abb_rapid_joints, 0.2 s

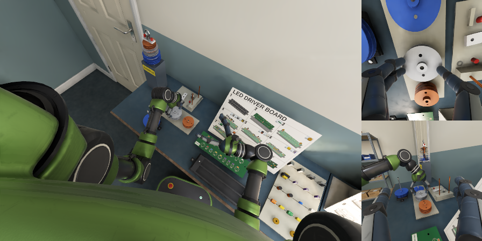R joints 4 -16 110 91 -102 4, 418 -12 221, 53 85 0, 85 -53 0, 126, tips 0 -75 146, 12 74 147, -12 74 147. L joints 4 2 102 23 -71 143, 532 215 52, 0 0 -100, 85 -52 0, 63, tips 0 39 145, 12 -41 147, -12 -41 147. Torso joints 662. Camera 92 21 848, 43 15 -89, 33 -94 0
T_ROB_R: MoveAbsJ [3.7,-15.8,110.1,90.9,-101.7,4.3], vmax, fine, tool0;
T_ROB_R: g_MoveTo 126.1;
T_ROB_R: Set_thumb [0.0,-74.9,145.6];
T_ROB_R: Set_index [11.5,73.7,146.7];
T_ROB_R: Set_middle [-11.5,73.7,146.7];
T_ROB_L: MoveAbsJ [4.4,1.9,102.0,23.4,-71.1,142.8], vmax, fine, tool0;
T_ROB_L: g_MoveTo 63.0;
T_ROB_L: Set_thumb [0.0,39.3,145.2];
T_ROB_L: Set_index [11.5,-41.0,146.6];
T_ROB_L: Set_middle [-11.5,-40.6,146.7];
Set_torso [662.1];

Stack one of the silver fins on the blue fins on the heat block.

T_ROB_R: Set_thumb [0.0,-74.8,145.6];
T_ROB_R: Set_index [11.5,73.6,146.8];
T_ROB_R: Set_middle [-11.5,73.6,146.8];
T_ROB_L: MoveAbsJ [4.5,2.4,105.7,22.9,-75.1,144.4], vmax, fine, tool0;
T_ROB_L: g_MoveTo 48.5;
T_ROB_L: Set_thumb [0.0,32.5,144.4];
T_ROB_L: Set_index [11.5,-34.0,146.5];
T_ROB_L: Set_middle [-11.5,-34.6,146.6];
